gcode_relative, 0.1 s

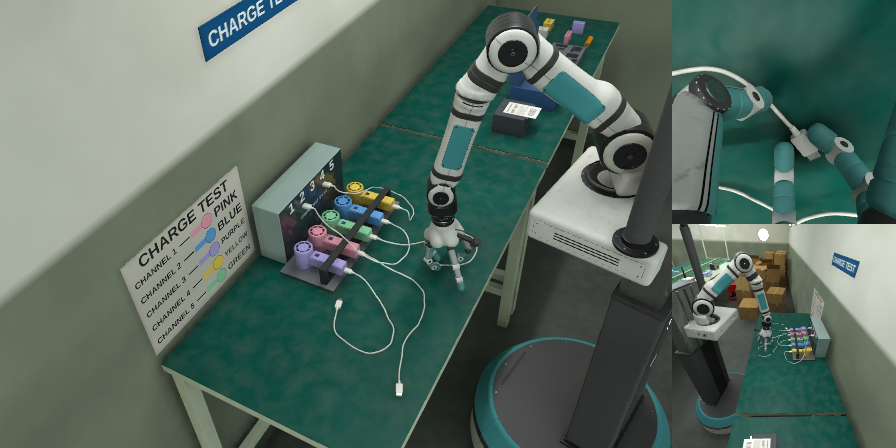R 378 198 20, -8 -5 -100, 82 56 -10, 41, tips 0 -29 146, 113 -37 129, 17 23 147, -17 23 147, -110 -36 132. Base. Camera -248 1257 1218, 53 -54 -65, -75 -65 -7

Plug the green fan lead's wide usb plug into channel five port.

G91 G1 X0.2 Y0.3 Z-1.7 A0.0 B0.0 C0.0 S34.4
M100 (thumb) 0.0 3.0 0.0
M100 (middle) -2.0 -3.0 0.0
M100 (ring) 2.0 -2.0 0.0
